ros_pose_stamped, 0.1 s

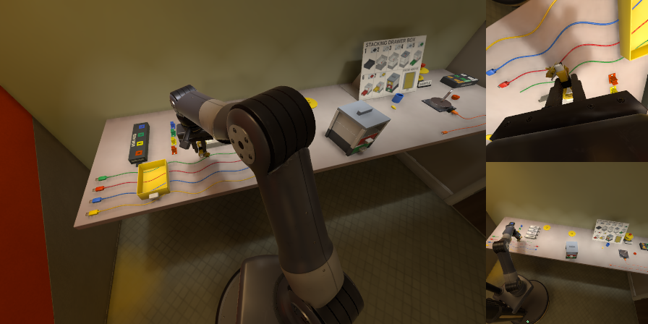R 482 366 109, 14 3 -99, -26 97 0, 19. Base. Camera 17 162 613, 64 6 -77, 9 -100 0
pose: {position: {x: 0.4815, y: 0.3663, z: 0.1093}, orientation: {x: -0.131, y: 0.989, z: 0.008, w: 0.071}}
gripper: {position: 0.0189}
base: {forward: 0.0000, left: 0.0000, turn_left: 0.000}

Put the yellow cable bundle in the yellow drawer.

pose: {position: {x: 0.4542, y: 0.4127, z: 0.1077}, orientation: {x: -0.148, y: 0.986, z: 0.009, w: 0.070}}
gripper: {position: 0.0162}
base: {forward: 0.0000, left: 0.0001, turn_left: 0.000}
